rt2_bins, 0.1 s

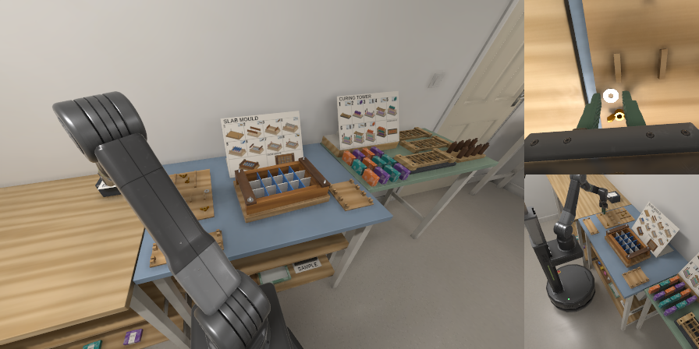R 548 263 879, 0 0 -100, 0 -100 0, 30. Base. Camera -85 -21 1491, 76 -21 -62, -26 -97 0

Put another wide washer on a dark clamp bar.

0 128 128 126 128 128 128 184 128 128 128
